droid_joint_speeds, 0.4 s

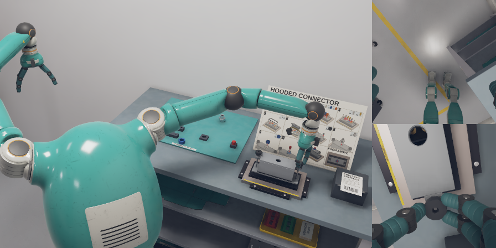R joints 127 117 80 51 74 92 98, -205 -743 120, 1 1 -100, 48 -88 -1, 16, tips 0 -17 145, 12 16 146, -12 16 146. L joints 129 45 -75 64 -72 108 -40, 552 98 274, 0 0 -100, 0 -100 0, 126, tips 0 75 145, 12 -74 147, -12 -74 147. Torso joints 435. Base. Camera -999 208 1031, 73 -40 -55, -46 -89 4

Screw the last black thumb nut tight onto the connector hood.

[0.02, -0.02, -0.02, 0.04, 0.01, -0.01, 2.06, 0.99, 0.000, 0.000, 0.000, 0.000, 0.000, 0.000, 0.000, 0.000, 0.000, 0.00, 0.00, 0.00, 0.00, 0.00, 0.00, 0.00, 0.00, 0.000, 0.000, 0.000, 0.000, 0.000, 0.000, 0.000, 0.000, 0.000, 0.000, 0.000, 0.000, 0.000]
